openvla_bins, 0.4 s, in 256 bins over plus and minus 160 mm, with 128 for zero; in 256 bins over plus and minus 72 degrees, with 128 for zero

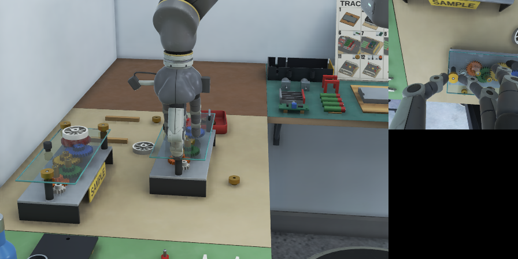R -34 33 1224, -1 93 37, 8 -37 93, 20, tips 0 -23 176, 30 95 176, 0 21 178, -30 95 176. Base. Camera 603, 1 -93 -37

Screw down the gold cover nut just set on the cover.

128 128 127 128 190 153 8 128 128 128 128 128 128 128 128 128 128 128 128 128 128 128
